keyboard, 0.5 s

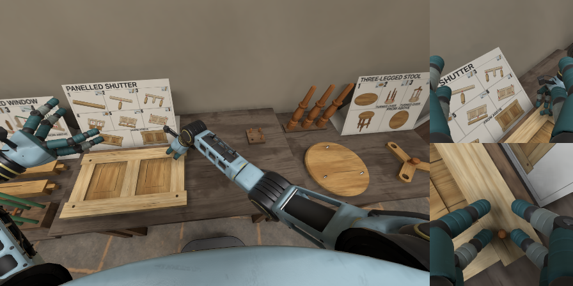R -176 622 389, -49 84 22, 41 0 91, 20, tips 19 -18 131, 19 18 131, -19 18 131, -19 -18 131. L -352 316 279, 52 7 85, 82 25 -52, 112, tips 19 66 131, 19 -66 131, -19 -66 131, -19 66 131. Base. Camera 677, 0 83 56, 100 0 0

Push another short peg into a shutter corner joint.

R> d2 r24 w1 z4 thumb 0 -2 0 ring 0 -2 0
